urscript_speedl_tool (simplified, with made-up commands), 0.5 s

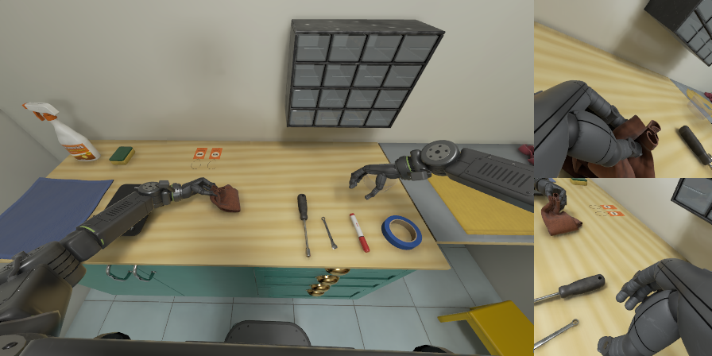R 285 459 352, -34 90 -27, -62 0 79, 40, tips 13 13 104, 18 66 106, 3 65 105, -11 66 102, -23 68 92. L -180 537 404, 93 25 -28, -26 -10 -96, 2, tips 14 -29 106, 18 -44 106, 6 -43 106, -11 -39 102, -23 -40 92. Base. Head 2 49. Camera 1500, 0 75 66, 100 0 0

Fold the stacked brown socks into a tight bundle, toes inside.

right: speedl(in_tool([0.000, 0.000, 0.000, 0.00, 0.00, 0.00]), a=5)
right: rq_move(128)
right: set_thumb([0.000, 0.000, 0.000])
right: set_index([0.000, 0.000, 0.000])
right: set_middle([0.000, 0.000, 0.000])
right: set_ring([0.000, 0.000, 0.000])
right: set_little([0.000, 0.000, 0.000])
left: speedl(in_tool([-0.004, 0.004, -0.006, 0.00, 0.00, 0.00]), a=5)
left: rq_move(255)
left: set_thumb([-0.009, 0.080, 0.040])
left: set_index([0.006, -0.063, 0.022])
left: set_middle([0.000, -0.049, 0.013])
left: set_ring([-0.002, -0.039, 0.005])
left: set_little([-0.004, -0.042, 0.004])
set_base([0.000, 0.000, 0.000])
set_head([0.00, 0.00])
